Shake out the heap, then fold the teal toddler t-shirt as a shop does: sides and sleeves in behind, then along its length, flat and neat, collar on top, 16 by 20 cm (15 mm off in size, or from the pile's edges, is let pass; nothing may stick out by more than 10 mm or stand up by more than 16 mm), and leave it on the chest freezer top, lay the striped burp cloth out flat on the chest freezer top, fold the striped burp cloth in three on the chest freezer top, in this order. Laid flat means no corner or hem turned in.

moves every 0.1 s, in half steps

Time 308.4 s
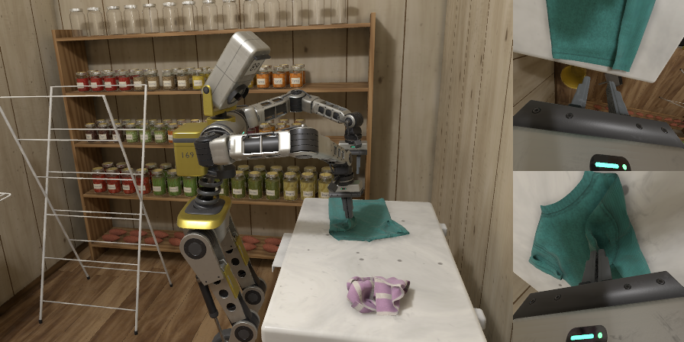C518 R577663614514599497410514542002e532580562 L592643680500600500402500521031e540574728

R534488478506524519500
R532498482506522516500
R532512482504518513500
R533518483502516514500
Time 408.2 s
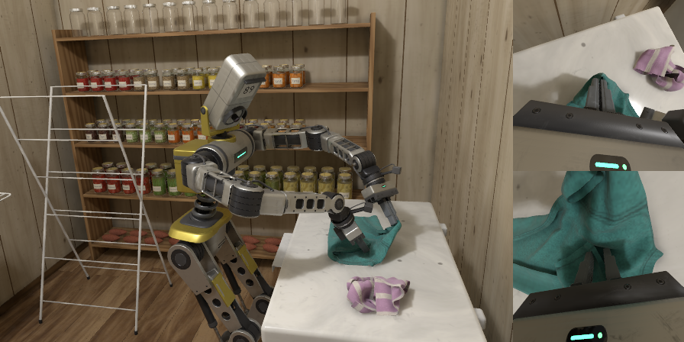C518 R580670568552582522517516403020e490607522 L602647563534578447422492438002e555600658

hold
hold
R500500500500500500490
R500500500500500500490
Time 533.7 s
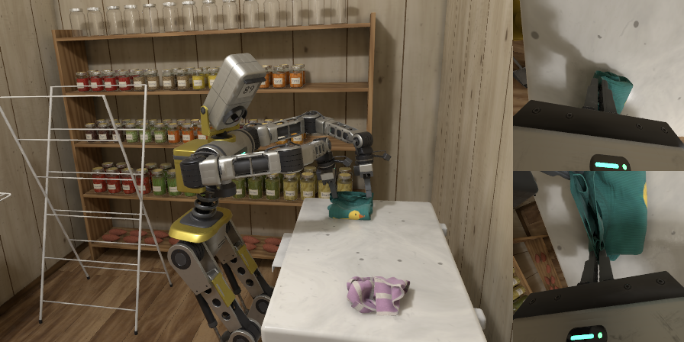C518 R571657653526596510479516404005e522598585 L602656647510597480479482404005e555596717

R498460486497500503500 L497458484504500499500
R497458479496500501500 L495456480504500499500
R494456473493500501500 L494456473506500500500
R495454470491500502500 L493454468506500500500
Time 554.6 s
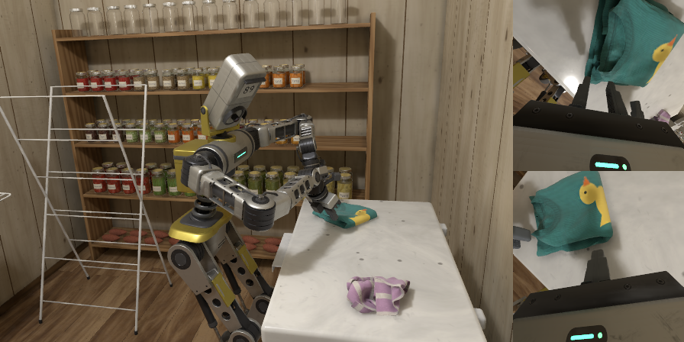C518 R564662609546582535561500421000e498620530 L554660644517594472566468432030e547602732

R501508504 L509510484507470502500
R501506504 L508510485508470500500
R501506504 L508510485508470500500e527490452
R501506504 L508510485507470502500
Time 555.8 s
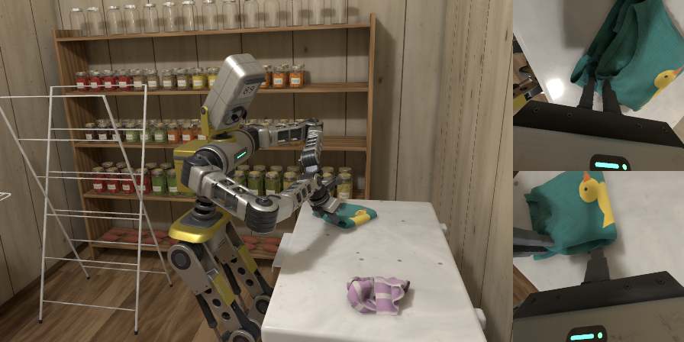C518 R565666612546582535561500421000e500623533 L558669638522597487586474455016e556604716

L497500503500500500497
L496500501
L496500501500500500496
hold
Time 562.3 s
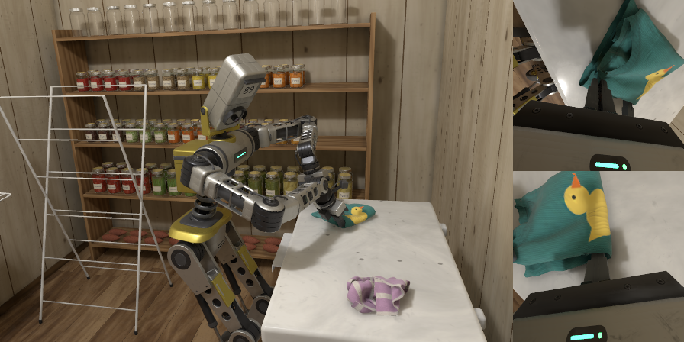C518 R571671616546582535561499421000e504625539 L555663646522596483581472449003e551602726

hold
hold
hold
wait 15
L497504503499502501500
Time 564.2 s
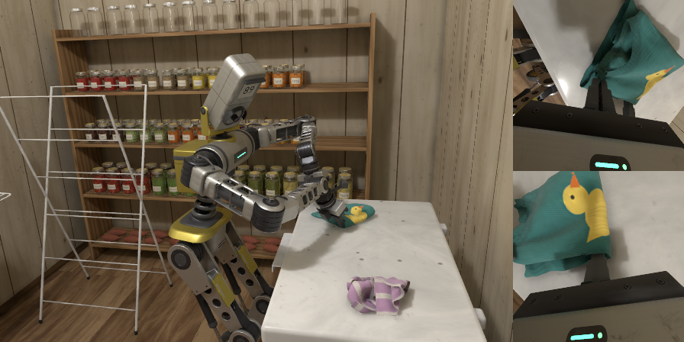C518 R571671616546582535561500421000e504625539 L555663646522596482581472448003e550602727

L493508504497504500500
L490510504496504498500
L490510504494502500500
L490510504494502500500
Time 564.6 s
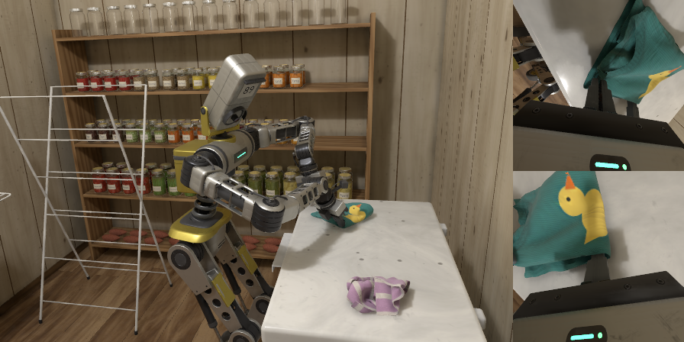C518 R571671616546582535561500421000e504625539 L553665647522595478579469447003e549604730

L490510504496502498506
L491506502497502500500
L494504503499502501510
L497504503
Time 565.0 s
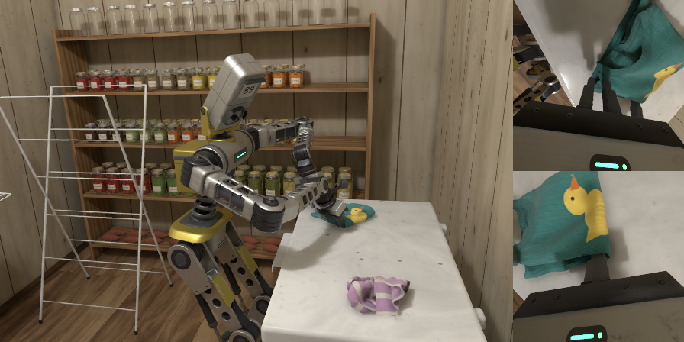C518 R571671616546582535561499421000e504625539 L551666648522595476579468447016e548605732

L497502505
L492498510504502504500
L486494515507504507500
L485492516508506509500
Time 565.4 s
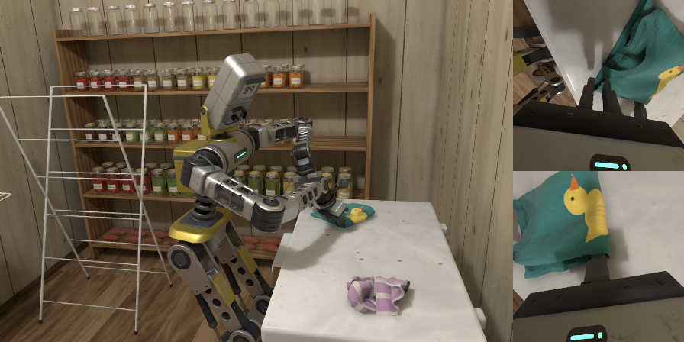C518 R571671616546582535561500421000e504625539 L549666650518596479579473444016e547605733

L485492519508508509506
L496482520505510506500
L508470517503510500504
L512464516501510499500
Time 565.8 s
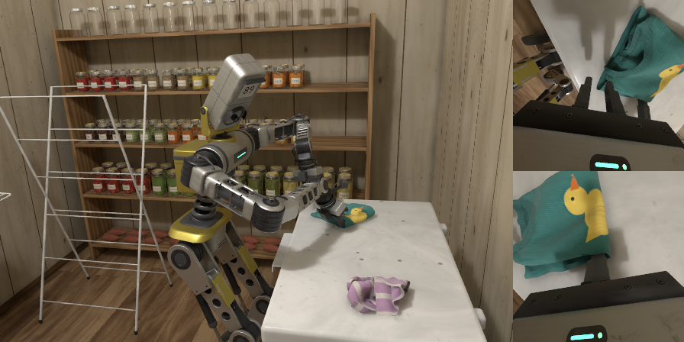C518 R571671616546582535561499421000e504625539 L549661654515597481575477438025e544603736

L516466518500512497500
L533480522497514494500
L551496527495518491503
L561504529492520491500
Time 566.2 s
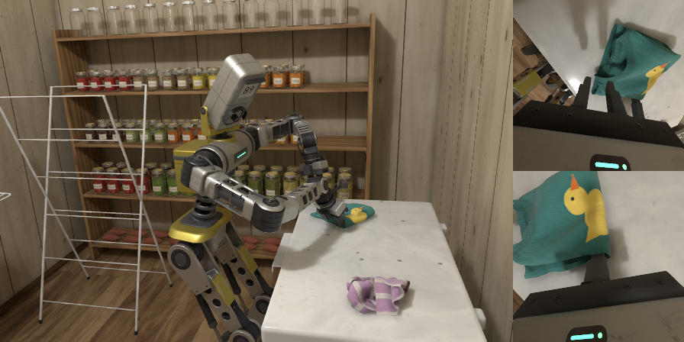C518 R571671616546582535561500421000e504625539 L555657658516596478568473432028e539602742

L561504529491520490500
L561504529491518490500
L561504529492518488500
L561502529492520488500
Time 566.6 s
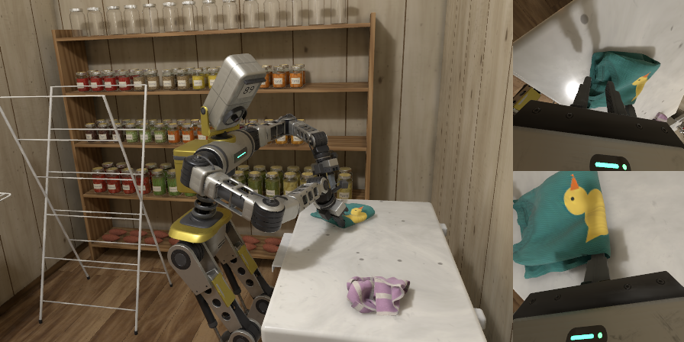C518 R571671616546582535561500421000e504625538 L570658665520593468553462424028e531605748

L557502527491520490503
L534502517493512493500
L512500505
hold
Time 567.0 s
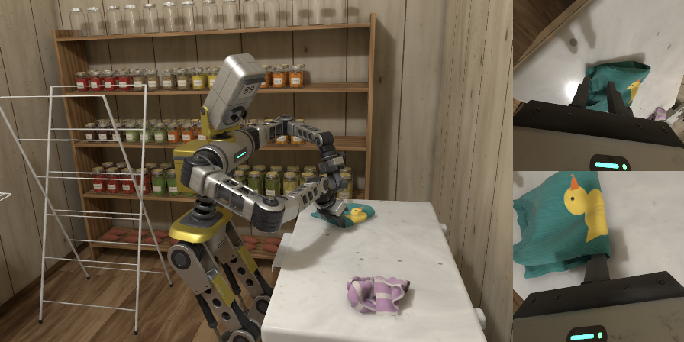C518 R571671616546582535561499421000e504625539 L576658668521590463546457422031e528605750

hold
hold
hold
L506514492508506503500
Re500500500 L512528486517514507500e546492467
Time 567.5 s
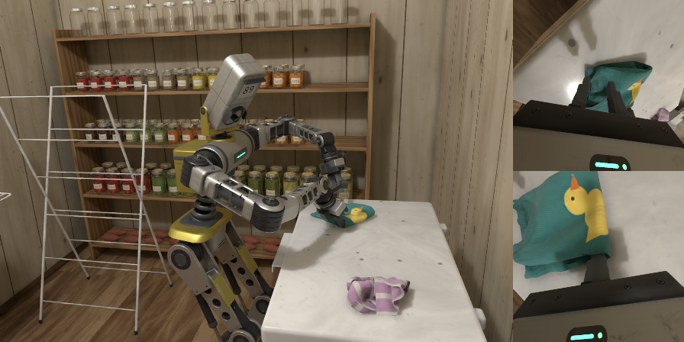C518 R571671616546582535561499421000e504625539 L577660667518592466544461419031e530605749

L517536482519518510500e552490462
L515532484518516508500
L509530489512510505500
L505526493
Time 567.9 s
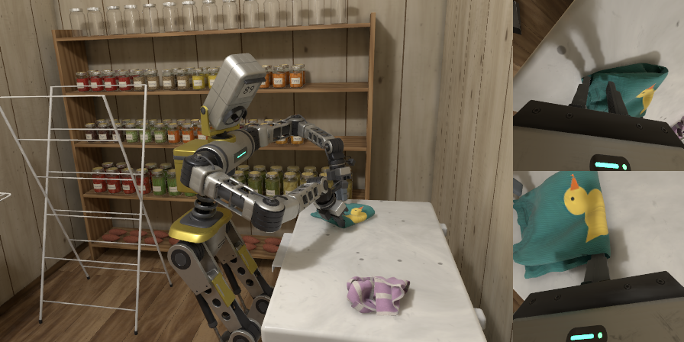C518 R571671616546582535561500421000e504625539 L580667664511596475538472412031e540604741

L502524496
L502522496500500500494
L501514499
L500506503500500500490
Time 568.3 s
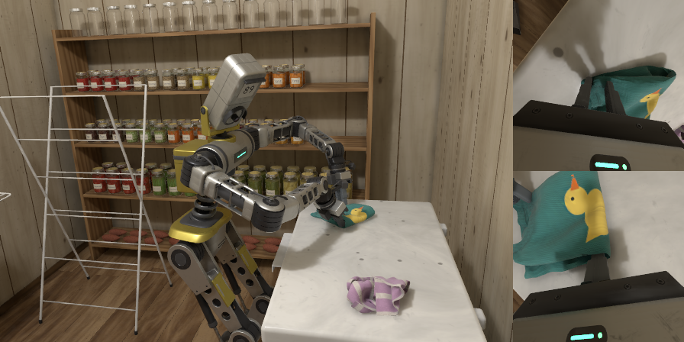C518 R571671616546582535561500421000e504625539 L580671663511596475537472411025e541605740

L498500504499498499492
L498500504500500500490
L498502504500500500496
L500502503500500500497
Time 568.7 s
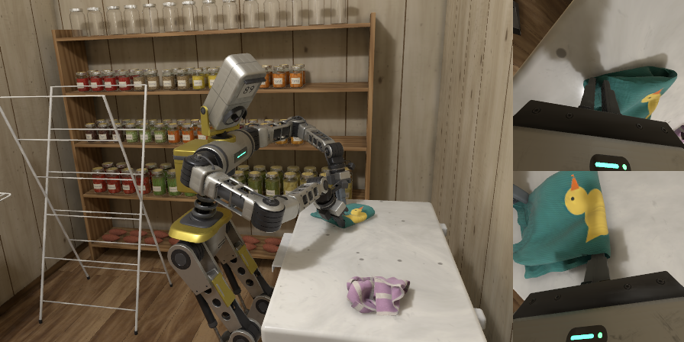C518 R571671616546582535561500421000e504625539 L579671664512596475538472412013e540605741

L500500503500500500496
L500498503500500500496
hold
L499498501500500500495
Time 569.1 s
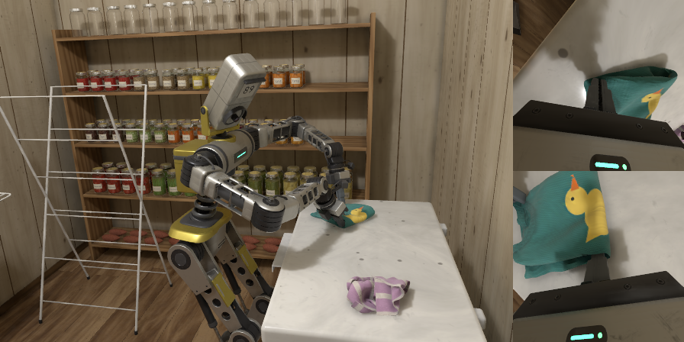C518 R571671616546582535561500421000e504625539 L579670664512596475538472412002e539605741

hold
L501498501
hold
L500500500
hold
L500500500
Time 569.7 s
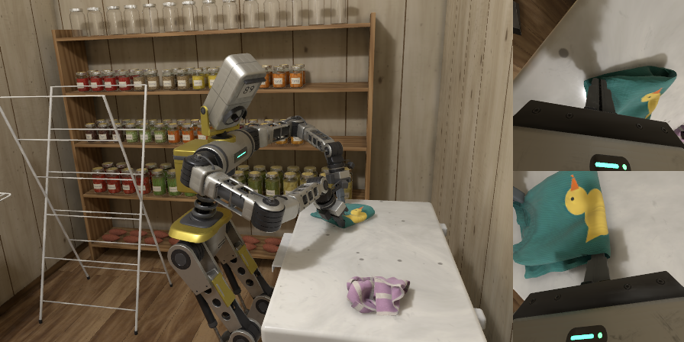C518 R571671616546582535561500421000e504625539 L579670665512596475538472412002e539605741

L499494501
L500486503
L500482503
L499480501
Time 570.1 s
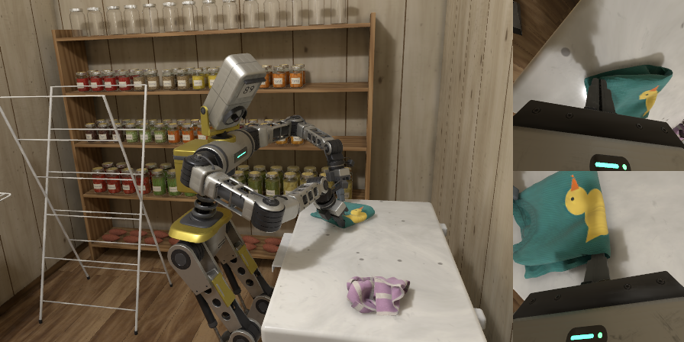C518 R571671616546582535561500421000e504625539 L579667665512596475538472412002e539605742

L499480501
L500484503
L500490503
hold
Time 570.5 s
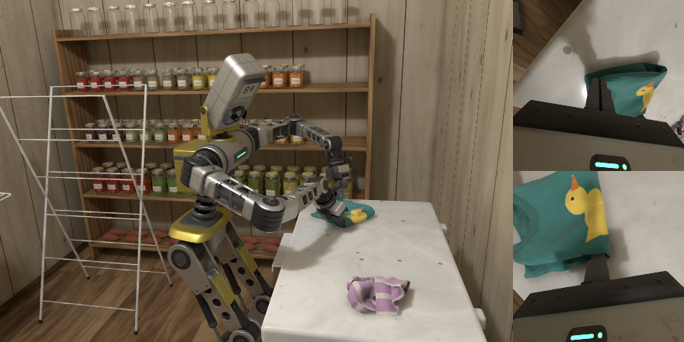C518 R571671616546582535561500421000e504625539 L579664666512596475538472412002e538604743

hold
hold
L497502503496498498500
L491502505493496495500
L490502507492496494500
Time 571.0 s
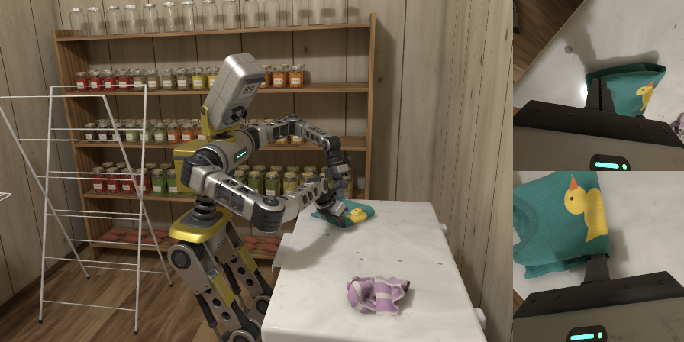C518 R571671616546582535561500421000e504625539 L578664666513595472539469413002e536604744

L490502507492496494500
L490504507493494495500
L490502507493494495500
L490502507492496494500
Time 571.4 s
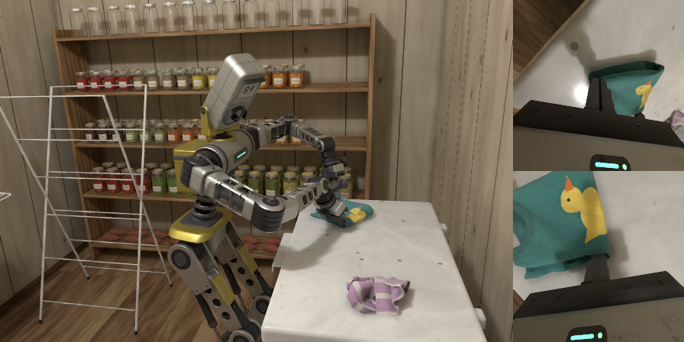C518 R571671616546582535561500421000e504625539 L576665668518593468541463416002e531605748

L490502507492496494500
L490504509492494494500
L491502508493494495500
L496502504
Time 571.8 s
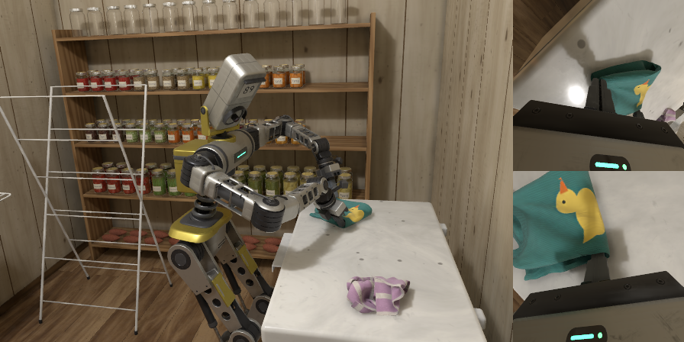C518 R571671616546582535561500421000e504625539 L574665669523590464542457420002e526606752

L499500501499500499500
L500500500
hold
hold
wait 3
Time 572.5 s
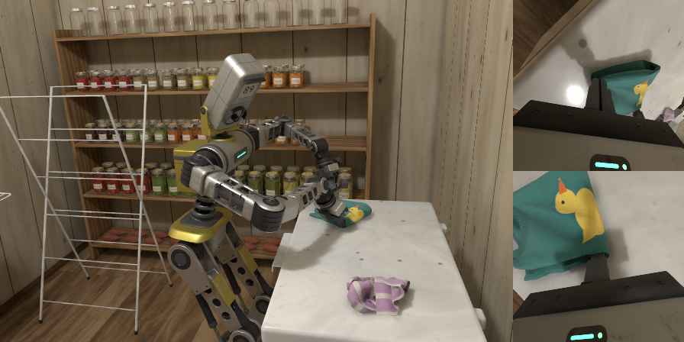C518 R571671616546582535561500421000e504625539 L573665669524590463542456420002e525606752

L501506501
L503512506
L501516507
L501514507501500499510
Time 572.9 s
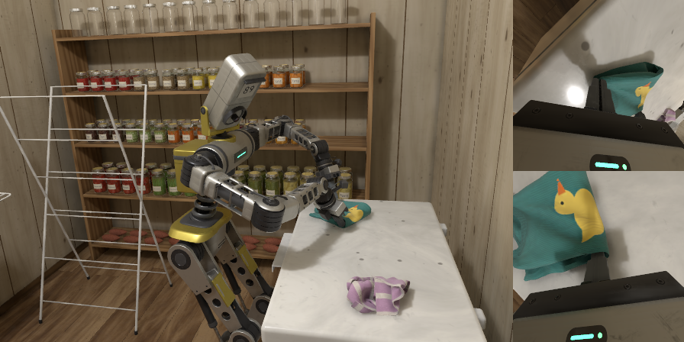C518 R571671616546582535561500421000e504625539 L573668670524590463541456420004e525606752

L500510506501500499507
L500504503500500500504
L500502503
L498500504
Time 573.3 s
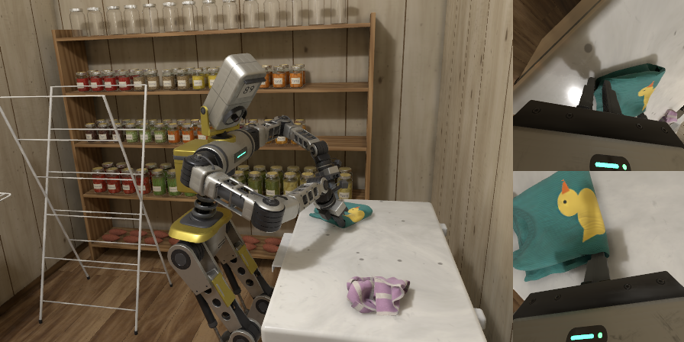C518 R571671616546582535561500421000e504625539 L573669671524590463541456420016e524607753

L492496510
R499502499 L486492515
R499500499 L485490519
R497498497500498503500 L486488518501498501500
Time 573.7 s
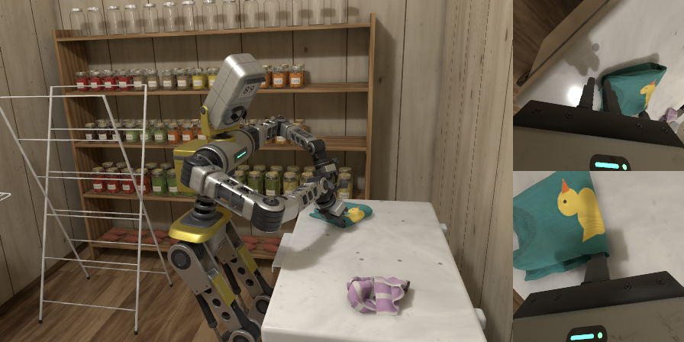C518 R571671616546582535561500421000e504625538 L571667675524590463542456420016e520606755

R492496491 L497476508504496510500
R485494486500500500500 L507460499506492516496
R480494483 L512452492507490520500
R479492486500500500510 L512454489509490522500
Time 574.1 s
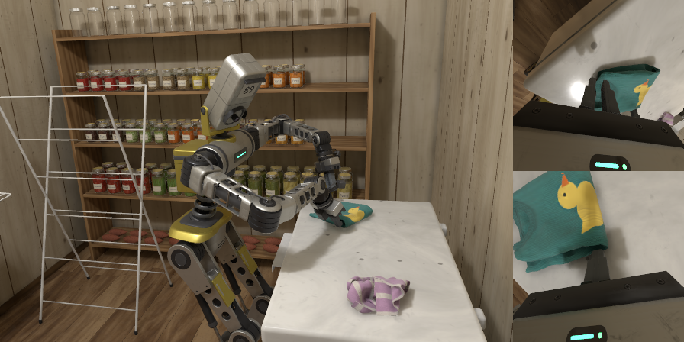C518 R568670613545582535561500421000e502624536 L572659674516594469551465421012e524605753

R483482496495500507506 L523468474510494520500
R487472509491500511507 L536484457513496518500e580480442
R488466516489500512500 L542492448515496516500e585478429
R485468516489500515505 L544492447515496516500e579478421
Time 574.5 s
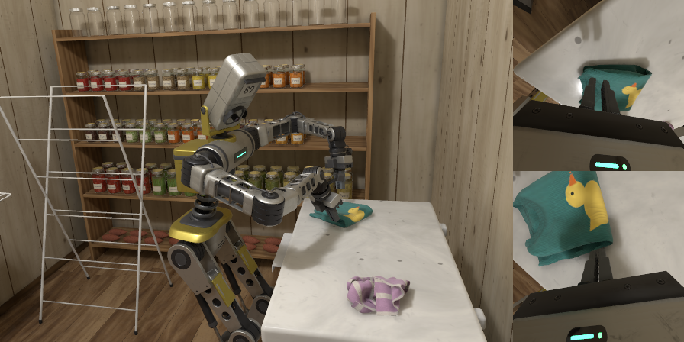C518 R564664615539587530561500421008e504620537 L579655665503598479557481420012e539602742

R485466516489500515500 L541492447515496516503
R488466516488500514500 L541490447515496516500
R486466515488500514500 L541490447515498516497
R486470515491500514500 L539492451513498515500
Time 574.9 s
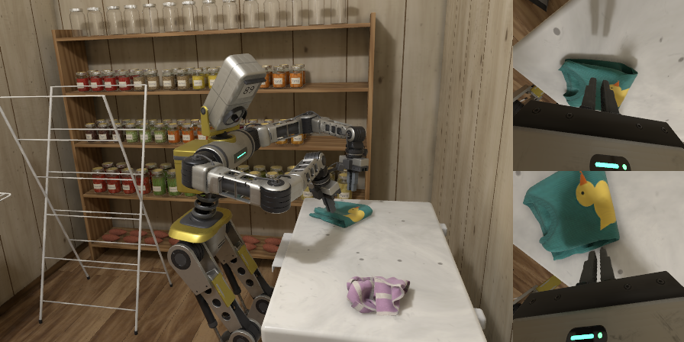C518 R561657619529593522561500421008e510613543 L588653654491599490560497420010e553598723

R491480511494500508500 L526496469508498509500
R497492503497500503505
hold
R500500500
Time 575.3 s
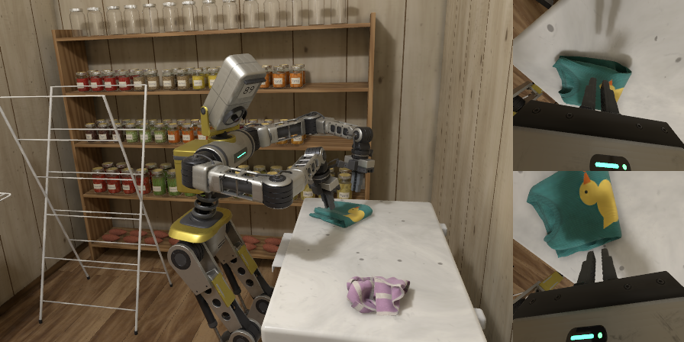C518 R561655619527594520561500421013e512611545 L590652651489599492561500421010e556598716

R500502500500500500497
hold
R500500500 L500500500
hold
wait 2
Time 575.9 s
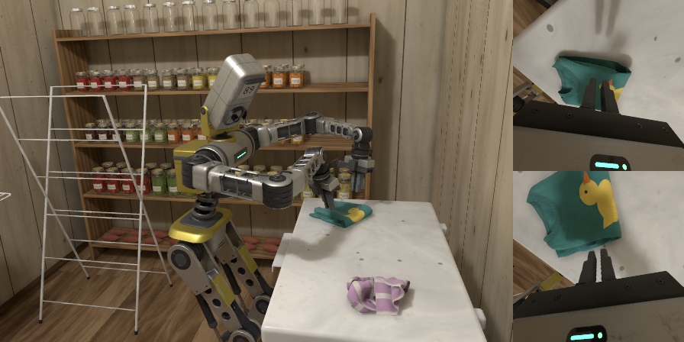C518 R561655619527594520561500421010e512611545 L590652651489599492561500421010e556598716

R517512507492496510500 L505514488501496499500
R532524514483492520500 L510530478501492499503
R537528518479492524500 L514538474503490497500
R533526516479492522500 L513534475503490497496
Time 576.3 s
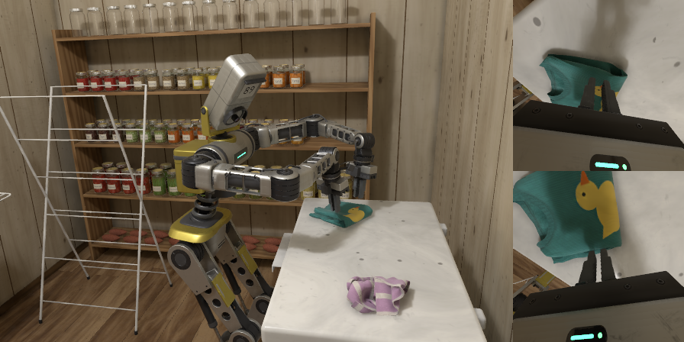C518 R567660622512599510565500424010e517610556 L592658647491599493565501424013e557599712

R521522511488494514500 L507528481
R510520505496498504500 L503526492
R503520500 L500524497
R501520501 L499522499
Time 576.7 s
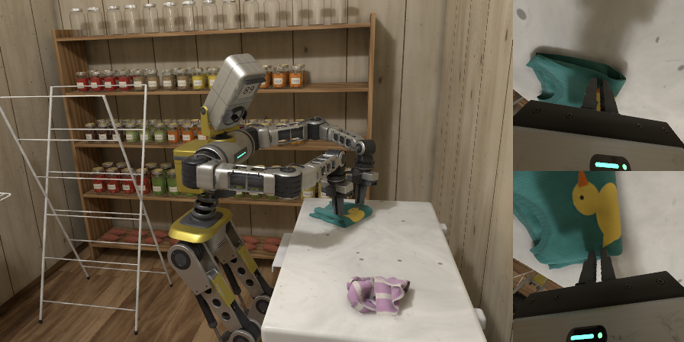C518 R569664623508599507566500425010e520610563 L593663645491599493567501425008e559602709

R503520503 L499520499
R503520503500500500497 L499522499
R501520501 L499522499
R501518501500500500506 L501520499
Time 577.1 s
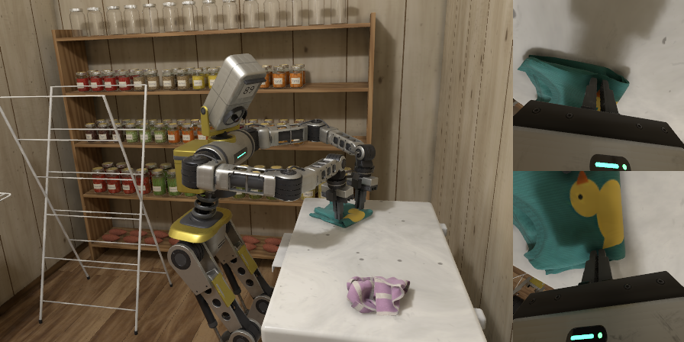C518 R569669623508599507567500425004e520612563 L592668645491599493567501425008e559604709

R501510501 L501512499
L500506500
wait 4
R500502500
R500504500 L500502500
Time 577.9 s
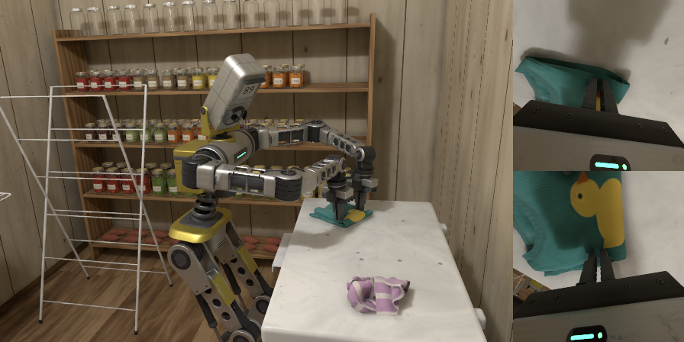C518 R569669624508599507566500425008e520613564 L592669645491599493567501425008e559604709

R501506499
R501506499 L500504500
R500508500 L500504500501500499500
R500508500
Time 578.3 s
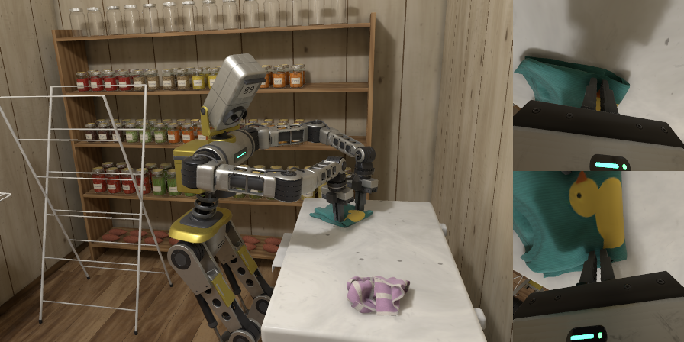C518 R570670624508599507566500425008e520614564 L592670645492599493567501425008e559605709

R500508500500500500507 L500502500500500500507
R503506497 L503502497
R505506493499500501508 L506502495500500500515
R506506492 L506502492
